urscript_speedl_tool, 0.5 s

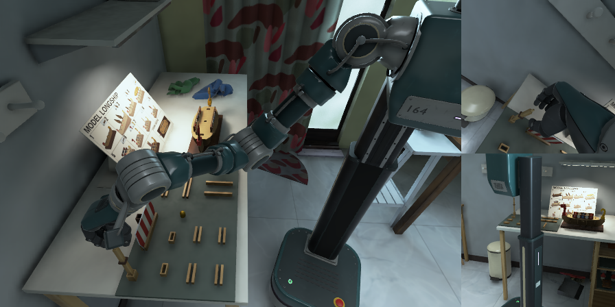R -247 493 262, 0 100 -1, -100 0 4, 29, tips 15 25 124, 21 69 126, 4 69 125, -12 69 121, -27 72 109. Base. Camera 695, 1 67 75, 100 -1 0

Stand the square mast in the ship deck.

speedl(in_tool([-0.005, -0.001, 0.002, 0.00, 0.00, 0.00]), a=5)
rq_move(180)
set_thumb([0.000, 0.000, 0.000])
set_index([0.000, 0.000, 0.000])
set_middle([0.000, 0.000, 0.000])
set_ring([0.000, 0.000, 0.000])
set_little([0.000, 0.000, 0.000])
set_base([0.000, 0.000, 0.000])
